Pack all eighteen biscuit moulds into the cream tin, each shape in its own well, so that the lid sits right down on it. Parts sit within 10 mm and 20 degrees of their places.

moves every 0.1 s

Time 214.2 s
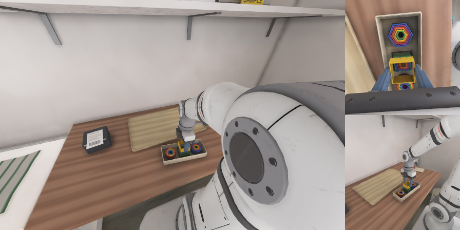C538 R516624342500600500524500403050e526518263

R500519500
R499519500
R499518499
R500515500500500500509
R500509500
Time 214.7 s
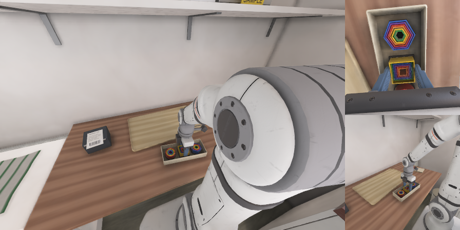C538 R516633342500600500524500403050e526517270

hold
hold
hold
hold
R500498500
R500496500
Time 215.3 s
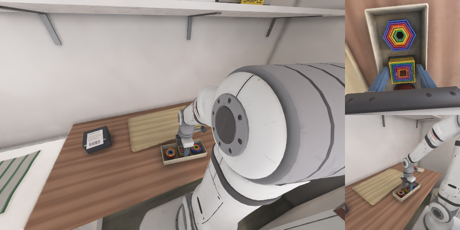C538 R516634342499600500524500403059e525517270

R500493500
R500490500
R500486500
R501484501500501500497
R503485503500508500500
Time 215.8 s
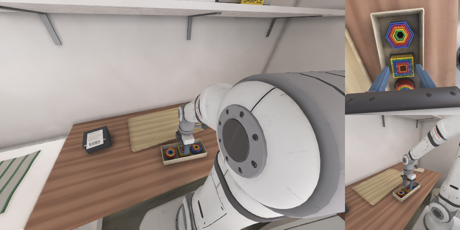C538 R516628342499600501523501403056e526517266

R506487506500515500500
R510489510500520500497
R515491514500520500500
R519494517500520500497
R521496520500520500500
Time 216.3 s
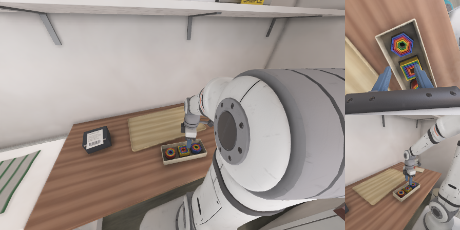C538 R523623348499600501490501401050e525517268

R522498521500521500497
R523499522500521499500
R524500521500520499497
R524500521500520500500
R523500521500520500500
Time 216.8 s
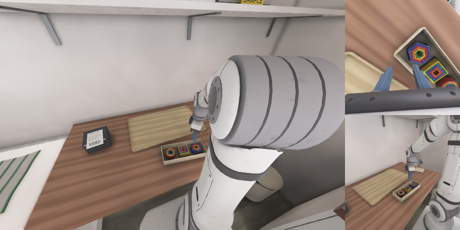C538 R534623359499600501455500410044e526517278

R523500522500520500500
R523500522500520499500
R523500521500521499500
R523500521500521500497
R523500521500520500500
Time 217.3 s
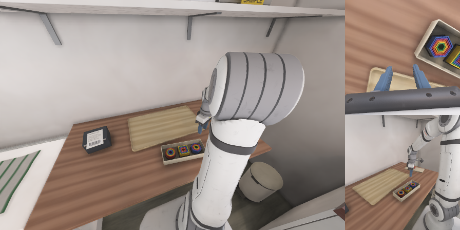C538 R546623370500600500427500432044e529519290

R524500522500520500500
R523500522500520499500
R523500522500520500500
R523500521500520500500
R523500521500521500500
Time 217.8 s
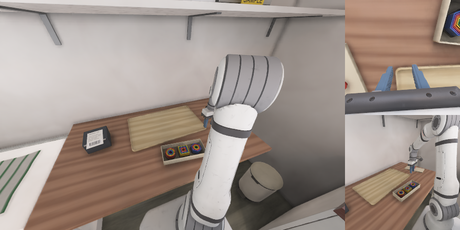C538 R557623381500600500408500461041e533521301

R523500521500521499500
R523500522500520499500
R523500522500520500500
R523500522501520500500
R523500521501520500500
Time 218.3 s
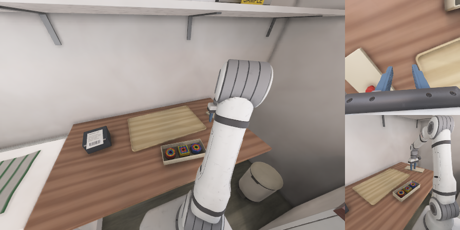C538 R569623392500600500400500496041e539526312

R523500521500520499500
R524501521500520500500
R523502522500520500500
R523502521500520500500
R523502521500521499500
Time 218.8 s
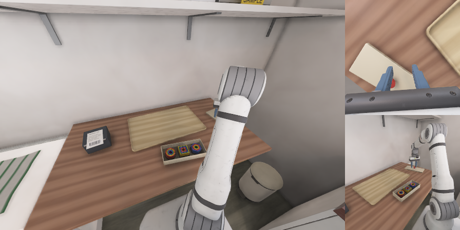C538 R580623403500600500405500530041e545532322

R523503521500521500500
R521504519500520500500
R519505518500520500500
R516504515500520499500
R513503512501520499500
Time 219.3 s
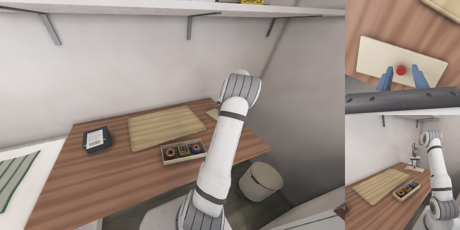C538 R590625412501600499421501562041e551540331

R510503509501520500500
R508502507500520500500
R505502505500520500500
R503501503500519500500
R501500501500513500500
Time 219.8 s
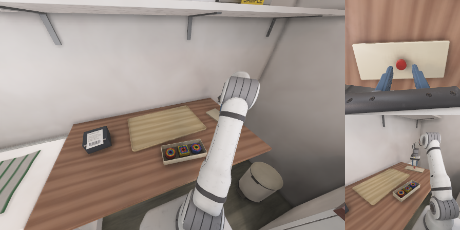C538 R593626415500600500446500584041e554543334

hold
hold
hold
hold
R500504498
R500508496
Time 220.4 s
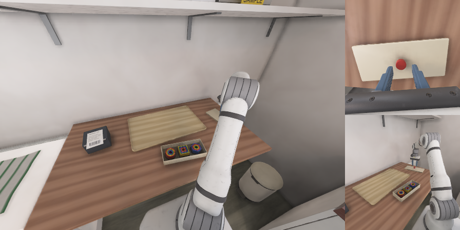C538 R593627414500600500448501585041e554543334

R500514496500501500500
R500517498500501500495
R500517499
R500512500500500500495
R500506500500500500495
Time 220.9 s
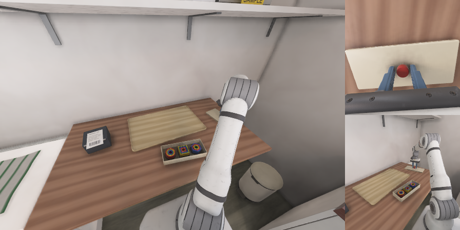C538 R593634413500600499449501586033e554544335

R499502500500500500495
R500500500500500500495
R500499499500500500495
R500499499500500500495
hold
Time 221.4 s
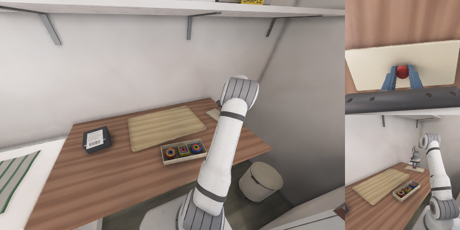C538 R592634413500600499449501586025e554544335

R500499500500500500495
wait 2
R500500500
R500499500
R500494500
R499487500
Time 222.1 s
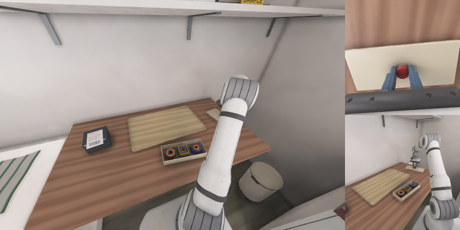C538 R592633413500600499449501586025e554544335

R498476498
R494467494501498500500
R483465483500492500500
R472471473500485500500
R463483464500481500500
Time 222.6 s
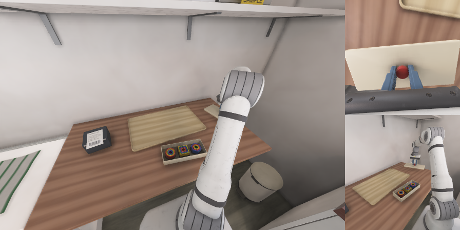C538 R585619406501600500438500578025e549536327

R459492460500480500500
R458497458500480500500
R457498459499480500500
R457499458499480501500
R457500458499480501500
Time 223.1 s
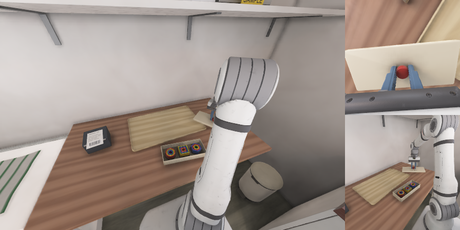C538 R564618385501600500415501552025e537524306

R457499458500480501500
R458499459500480500500
R457499459500480500500
R457500459499480500500
R458501459499480501500
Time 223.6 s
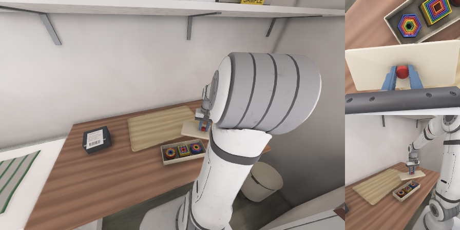C538 R543618364501600500402501520025e528518285

R459502460499480501500
R464502465500480501500
R471502472500480500500
R480502481500480500500
R488502489500481500500
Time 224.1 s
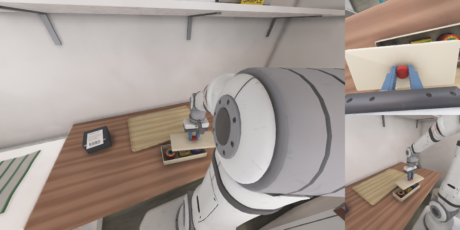C538 R528620349501600501401501485025e525517268

R494501495499487501500
hold
hold
hold
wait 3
R496500497
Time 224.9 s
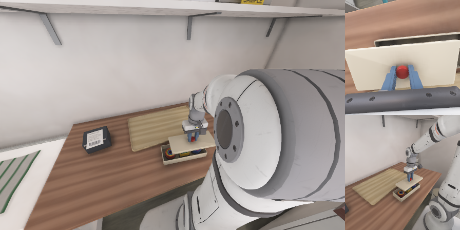C538 R527620349500600500403500477025e525517267

R490500494
R483500490
R479501488
R478504487
R480506488
